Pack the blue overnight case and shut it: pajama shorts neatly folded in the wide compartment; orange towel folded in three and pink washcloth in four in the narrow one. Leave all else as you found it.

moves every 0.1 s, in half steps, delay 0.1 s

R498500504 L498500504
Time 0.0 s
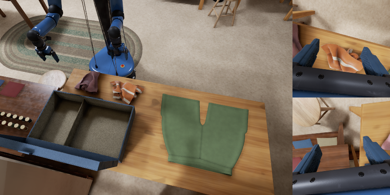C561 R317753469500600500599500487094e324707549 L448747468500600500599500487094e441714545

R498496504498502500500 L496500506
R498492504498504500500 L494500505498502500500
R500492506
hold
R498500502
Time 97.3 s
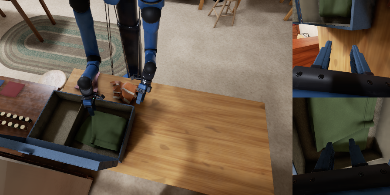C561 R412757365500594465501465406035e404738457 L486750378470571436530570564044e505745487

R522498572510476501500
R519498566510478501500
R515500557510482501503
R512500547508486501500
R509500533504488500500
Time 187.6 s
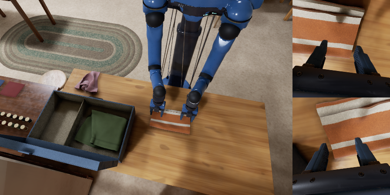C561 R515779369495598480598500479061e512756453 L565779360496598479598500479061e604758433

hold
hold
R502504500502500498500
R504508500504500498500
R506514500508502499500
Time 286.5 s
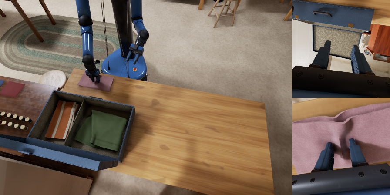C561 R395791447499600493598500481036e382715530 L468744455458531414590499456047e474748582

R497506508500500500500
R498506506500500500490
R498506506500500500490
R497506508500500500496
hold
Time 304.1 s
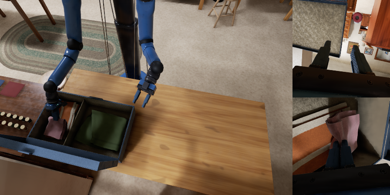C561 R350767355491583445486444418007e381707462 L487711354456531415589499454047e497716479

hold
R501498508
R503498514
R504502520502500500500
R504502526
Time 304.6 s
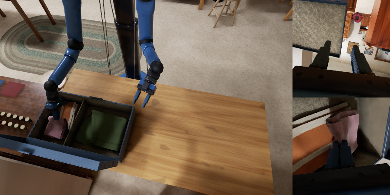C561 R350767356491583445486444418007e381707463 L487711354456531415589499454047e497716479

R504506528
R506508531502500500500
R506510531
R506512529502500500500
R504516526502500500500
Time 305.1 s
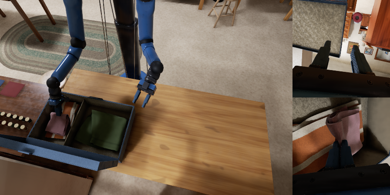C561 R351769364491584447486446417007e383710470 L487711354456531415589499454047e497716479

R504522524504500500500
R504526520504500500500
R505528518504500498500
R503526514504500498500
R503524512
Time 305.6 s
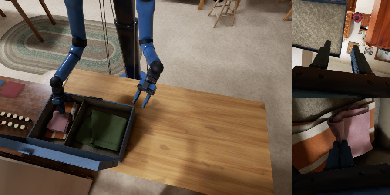C561 R352776370492586450486449415007e384712474 L487711354456531415589499454047e497716479

R501518508502500500500
R502514506
hold
hold
R500500500
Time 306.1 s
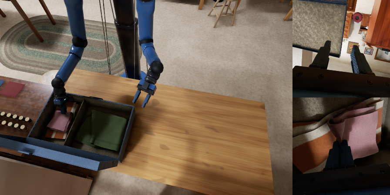C561 R353780372491587451486450415007e384712474 L487711354456531415589499454047e497716479

hold
R500500500500500500518
hold
R502498502
R502496504
R502492506502500500519
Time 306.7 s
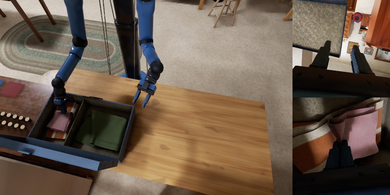C561 R353780372491586450486450415013e384712475 L487711354456531415589499454047e497716479

R500484506
R502478506500500500504
R501472508
R501464508502500498504
R502456506506500498500
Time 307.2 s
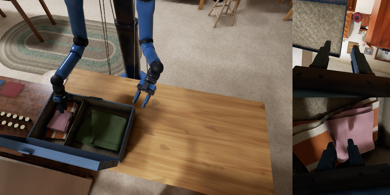C561 R353774374491587451486450414034e385713477 L487711354456531415589499454047e497716479

R502450502510500499504
R500444496514500497500
R499442490518500495500
R497444486518500497500
R497448486518500497500
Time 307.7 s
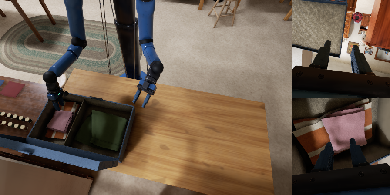C561 R353759373494592462485462409038e384711472 L487711354456531415589499454047e497716479

R497456486514500497500
R497468488510500497500
R498484496506500498500
R500494500
hold
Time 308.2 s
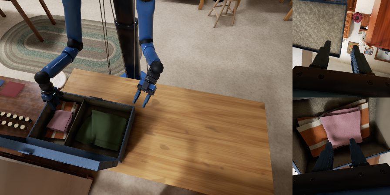C561 R353751371495596472484471406038e381707462 L487711354456531415589499454047e497716479

hold
R502486496500496504500 L504502502
R507472491497490508504 L508504505502502498500
R513460487495486512500 L513506509504504498500
R515450485495484516507 L517506511504506498500
R520440480492482519500 L519510516506506498500
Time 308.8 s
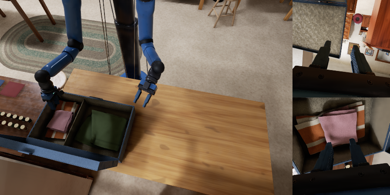C561 R354746369492595469492469405038e382707462 L489712355455532417588499453047e497716479

R522432474490478521510 L521512518506506496500
R522432472492476523500 L520514520506508496500
R523432470492476523503 L520514520506508496500
R525432468492478521500 L520516520506506496500
R527432466492478521503 L520518522504506496500
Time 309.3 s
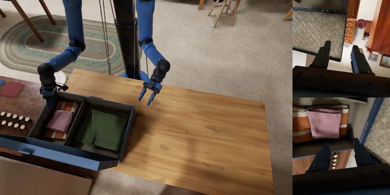C561 R360728362480589459519462409052e386706459 L494716360451538422585500447047e496716478

R527432462490476523500 L520518526504508496500
R527434460490476523503 L522518528506508496500
R527432460490478521500 L520520526506508496500
R527434458492478521503 L520520526504508496500
R528436456492478523500 L520520526504508496500
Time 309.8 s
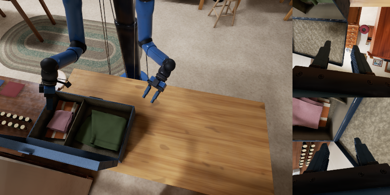C561 R367709352473580446546462420058e390702452 L500721367447543427581500441047e495716478

R528438454490476523504 L518520526504508496500
R526438454490476523500 L516520525506508496500
R524438452492478521503 L516518525506506496500
R522442452492478521500 L514516523504506496500
R520444449490476523504 L512516521504508496500
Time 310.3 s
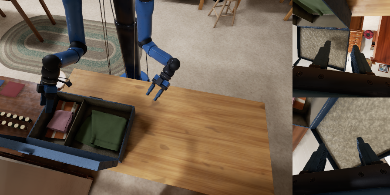C561 R375692339470569434569468435068e393696444 L505726374443548433576500436047e494716478

R518446447490476523500 L510516521504508494500
R518446445490476521504 L510516521504506494500
R519448443490476521500 L511516519504506496500
R517450441490478523504 L511514519504506496500
R515450439490478523500 L509514519504506494500
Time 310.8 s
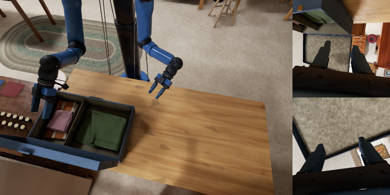C561 R380677324473556422587480455076e395689436 L508731380441553439572500431047e494716477

R515452437492476521503 L509514517504504494500
R511458441492478519500 L507512515504504496500
R508466448493482517500 L503510512504504498500
R507474460493486513500 L503506510502504498500
R504480472495490508500 L504504506502504498500
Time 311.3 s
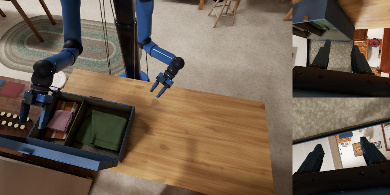C561 R384665307479545413597497475083e395679427 L510734384441557444569500428047e494716477

R501490486498494504500 L502502504502502498500
R500496496500498502503
hold
hold
hold
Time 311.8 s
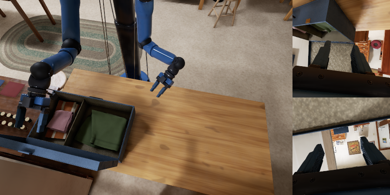C561 R385663303482543412598500480083e395676425 L510735385440559445568500426047e494716477

L500500500
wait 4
L500498500
L502498498
L502498496
hold
hold
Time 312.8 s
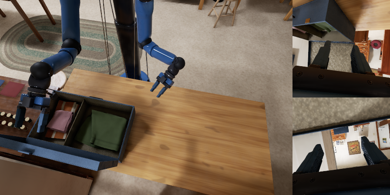C561 R385663303482543412598500480086e395676425 L510735385440559445568500426047e495716477

hold
R498502496498500500497
R497504488
R495506482
R496508476500500500494
R494510471
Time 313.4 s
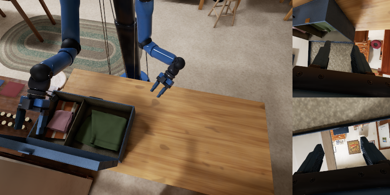C561 R384664301482542411598500480083e394675424 L510735385440559445568500426047e495716477

R493510467500500500496
R491512467
R492510469
R492510471
R494510473500500500496
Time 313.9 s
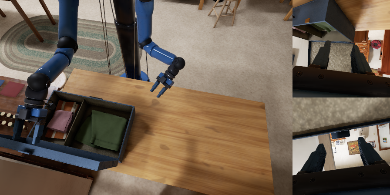C561 R382667292482542411598500480073e394668420 L510735384440559445568500426047e495716477

R496506480
R497504488
R498502494
hold
hold
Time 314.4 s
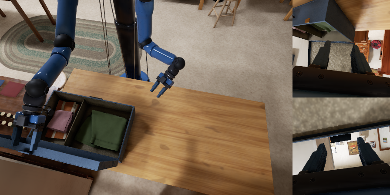C561 R381669287481542411598500480069e393662417 L510735384440559445568500426047e495716477

hold
R500502498
R498504494500500500497
R497504490
R497506488
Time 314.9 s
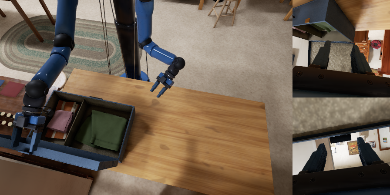C561 R381669286481542411598500480069e393661417 L510735385440559445568500426047e495716477

R497506484
R495508484
R495508484500502500500
R497508488
R499504490
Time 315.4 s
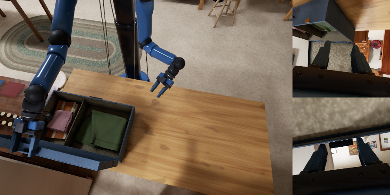C561 R380672281481542411598500479066e392652414 L510735384440559445568500426047e495716477

R498502494
R498500498500500500497
hold
hold
hold
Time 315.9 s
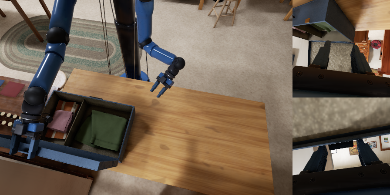C561 R380672280481542411598500479066e392647412 L510735385440559445568500426047e495716477

hold
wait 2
R500500500500500500496
hold
R500498500500500500496
hold
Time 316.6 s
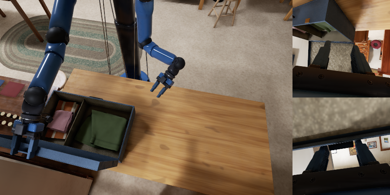C561 R380672280481542411598500479059e392647412 L510735385440559445568500426047e495716477

R502498500500500500496
hold
R500498502500500500496
hold
R500500502500500500496
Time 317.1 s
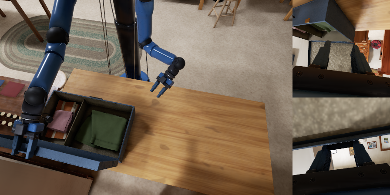C561 R380672280481542411598500479050e392647412 L510735384440559445568500426047e495716477

hold
hold
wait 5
R500498504500498500500
R501496510
R503494518
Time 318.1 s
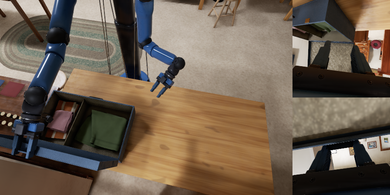C561 R380672280481542411598500479050e392649413 L510735384440559445568500426047e495716477

R506492529498498500500
R507490537
R509490543498498500500
R510492549498498500500
R510492553496500500500
